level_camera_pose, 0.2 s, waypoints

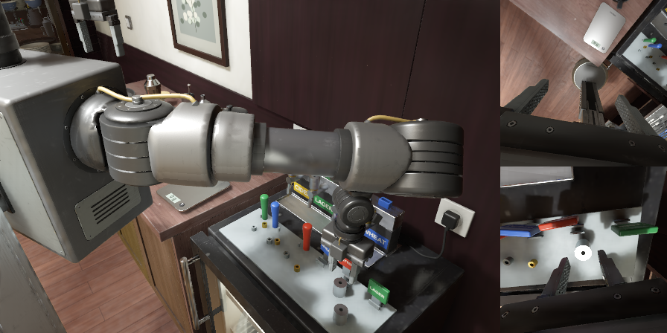R 196 681 596, 0 100 0, 70 0 -71, 46. L -386 206 933, 0 100 0, 87 0 -50, 110. Base. Camera 766, -2 53 85, 100 4 0
R549670399500600500570500429046 L403552483500600500587500450110 B500500500

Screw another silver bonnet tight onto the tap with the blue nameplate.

R549674399 L404552483
